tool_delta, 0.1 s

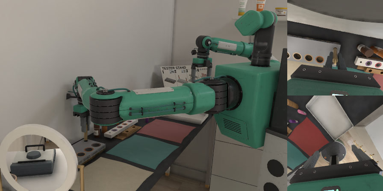R 336 301 1518, 0 100 0, 83 0 56, 110. L -250 476 1155, -1 100 0, 46 0 89, 15. Base. Camera 567, 1 26 97, 100 -3 0

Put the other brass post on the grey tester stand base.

R500500500500500500500 L500502502500500500485 B500500500
